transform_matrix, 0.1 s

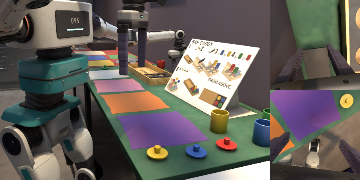R 430 -94 216, 0 0 -100, 0 -100 0, 128. L 411 694 17, 7 6 -100, -75 -66 -9, 61. Base. Camera 722 -770 361, -37 88 -29, 92 39 1
right matrix: 1.000 0.000 0.000 0.430 0.000 -1.000 0.000 -0.094 0.000 0.000 -1.000 0.216; gripper: 0.128
left matrix: 0.663 -0.746 0.065 0.411 -0.749 -0.660 0.061 0.694 -0.002 -0.089 -0.996 0.017; gripper: 0.061
base: 0.000 0.000 0.000

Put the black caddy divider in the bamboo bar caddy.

right matrix: 1.000 -0.001 0.000 0.430 -0.001 -1.000 0.000 -0.094 0.000 0.000 -1.000 0.216
left matrix: 0.663 -0.746 0.066 0.410 -0.749 -0.660 0.060 0.693 -0.001 -0.089 -0.996 0.029; gripper: 0.051
base: 0.000 0.000 -0.001
